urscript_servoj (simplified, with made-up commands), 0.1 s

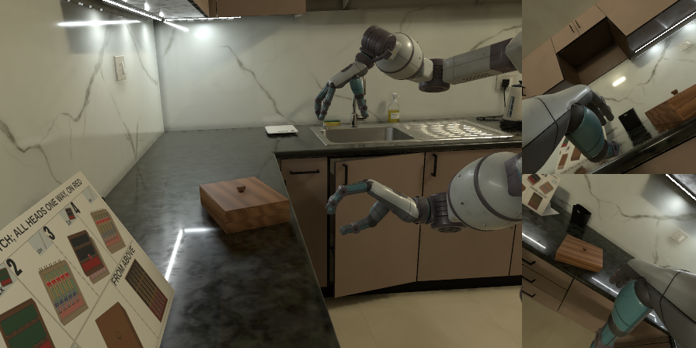R joints 74 65 -40 121 -124 82 -135, 677 -331 1067, 0 0 -100, 100 0 0, 119, tips 21 -14 152, 30 130 154, 6 130 154. L joints 100 38 -122 107 -38 -87 126, 780 117 889, 87 0 -49, -49 -2 -87, 44, tips 21 -26 153, 33 -90 154, 9 -91 154. Torso joints 470. Base. Camera 992 1082 1284, -3 -96 -28, -100 4 -4
right: servoj([1.2915, 1.1415, -0.6969, 2.1110, -2.1640, 1.4377, -2.3635])
right: rq_move(0)
right: set_thumb([0.021, -0.014, 0.152])
right: set_index([0.030, 0.130, 0.154])
right: set_middle([0.006, 0.130, 0.154])
left: servoj([1.7447, 0.6658, -2.1372, 1.8722, -0.6663, -1.5225, 2.1986])
left: rq_move(160)
left: set_thumb([0.021, -0.026, 0.153])
left: set_index([0.033, -0.090, 0.154])
left: set_middle([0.009, -0.091, 0.154])
set_torso([0.470])
set_base([0.000, 0.000, 0.0000])

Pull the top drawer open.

right: servoj([1.2902, 1.1413, -0.6976, 2.1096, -2.1639, 1.4366, -2.3641])
right: set_middle([0.006, 0.130, 0.155])
left: servoj([1.6829, 0.6299, -2.1558, 1.7958, -0.7039, -1.5360, 2.2487])
left: set_middle([0.009, -0.090, 0.154])
